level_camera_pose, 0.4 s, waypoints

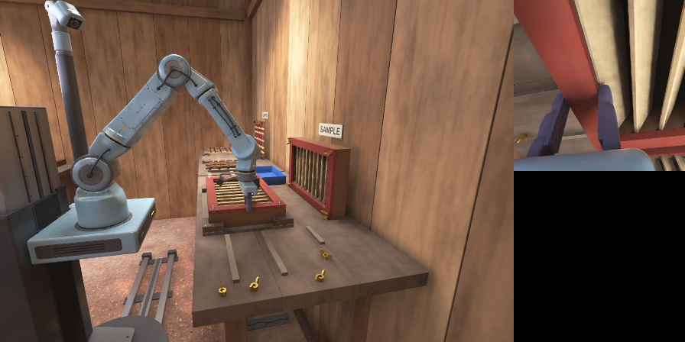R -35 312 810, 1 100 0, -22 0 98, 33. Base. Camera 391, 0 23 97, 100 0 0
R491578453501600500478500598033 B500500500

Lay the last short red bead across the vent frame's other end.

R491578453500600500478500598049
